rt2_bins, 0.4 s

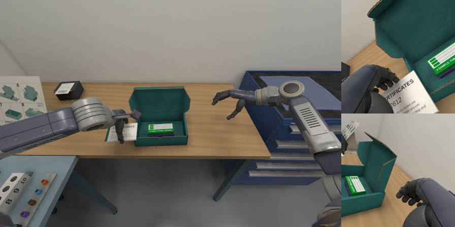R 567 -228 159, -2 50 -86, 67 65 36, 73, tips 15 3 125, 21 91 125, 4 91 126, -12 91 122, -27 89 109. L 474 188 132, 0 0 -100, -100 -9 0, 80, tips 15 1 125, 21 -95 126, 4 -95 125, -12 -96 122, -27 -91 108. Base. Camera 115 -1 582, 71 0 -70, -1 -100 0

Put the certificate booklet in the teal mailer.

0 169 182 139 183 124 140 61 128 128 128 128 128 128 128 128 128 128 128 128 128 128 128 148 63 116 127 128 122 81 128 128 128 128 128 128 128 128 128 128 128 128 128 128 128 128 128 128
